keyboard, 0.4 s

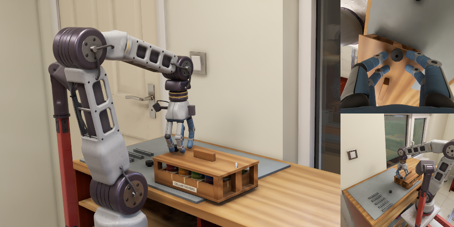R 11 490 1693, 0 100 0, 43 0 90, 37, tips 18 -27 147, 18 26 146, -18 26 147, -18 -26 147. Base. Camera 601, -1 22 98, 100 5 0

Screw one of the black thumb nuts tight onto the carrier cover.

> w15 q48 x1
